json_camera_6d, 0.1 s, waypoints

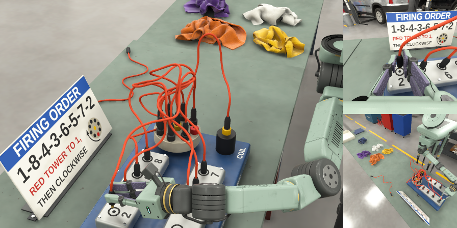R -129 187 1098, -83 4 55, 46 -49 74, 16. Base. Camera 911, 0 -82 -57
{"arm": {"position": [-0.129, 0.187, 1.098], "rotation": [-0.298, -0.870, -0.391, 0.464, -0.491, 0.737], "gripper": 0.016}, "base": [0.000, 0.000, 0.000]}

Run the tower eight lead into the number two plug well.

{"arm": {"position": [-0.127, 0.198, 1.103], "rotation": [-0.309, -0.872, -0.380, 0.466, -0.487, 0.739], "gripper": 0.000}, "base": [0.000, 0.000, 0.000]}
